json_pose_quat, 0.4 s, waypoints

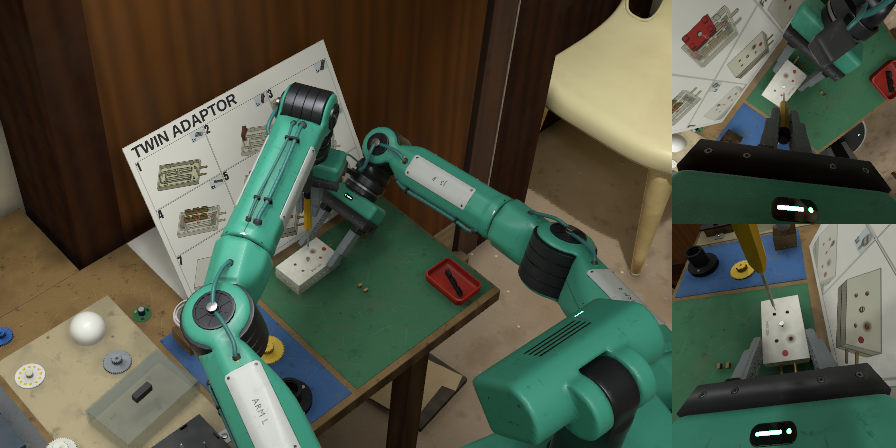R 758 -22 30, -27 74 -62, 94 35 0, 57. L 745 6 169, 0 0 -100, -69 -72 0, 13. Camera -382 518 1493, 60 -30 -74, -43 -90 2
{"right": {"position": [0.758, -0.022, 0.030], "rotation": [0.360, -0.513, -0.738, -0.251], "gripper": 0.057}, "left": {"position": [0.745, 0.006, 0.169], "rotation": [0.001, -0.928, 0.372, -0.001], "gripper": 0.013}}

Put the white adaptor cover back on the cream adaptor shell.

{"right": {"position": [0.758, -0.022, 0.028], "rotation": [0.359, -0.514, -0.738, -0.249], "gripper": 0.047}, "left": {"position": [0.748, 0.004, 0.157], "rotation": [0.001, -0.928, 0.373, -0.004], "gripper": 0.000}}
